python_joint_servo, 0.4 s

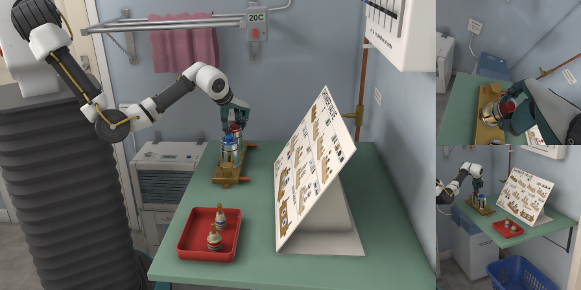R joints 17 18 98 32 -80 -20, 519 -285 102, 0 0 -100, 91 42 0, 45, tips 15 15 124, 24 75 126, 5 76 125, -10 43 56, -22 42 51. Torso joints 448. Base. Camera 10 -1321 592, 36 83 -43, 90 -42 -7
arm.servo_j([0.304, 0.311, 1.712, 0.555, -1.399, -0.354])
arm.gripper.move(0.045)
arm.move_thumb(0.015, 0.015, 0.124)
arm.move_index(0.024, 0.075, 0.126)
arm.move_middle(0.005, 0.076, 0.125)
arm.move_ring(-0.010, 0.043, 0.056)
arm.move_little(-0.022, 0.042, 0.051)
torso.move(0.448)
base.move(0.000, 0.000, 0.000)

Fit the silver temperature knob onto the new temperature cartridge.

arm.servo_j([0.333, 0.327, 1.758, 0.571, -1.468, -0.324])
arm.gripper.move(0.074)
arm.move_thumb(0.015, -0.001, 0.124)
arm.move_index(0.023, 0.093, 0.125)
arm.move_middle(0.006, 0.093, 0.125)
arm.move_ring(-0.010, 0.040, 0.059)
arm.move_little(-0.021, 0.039, 0.054)
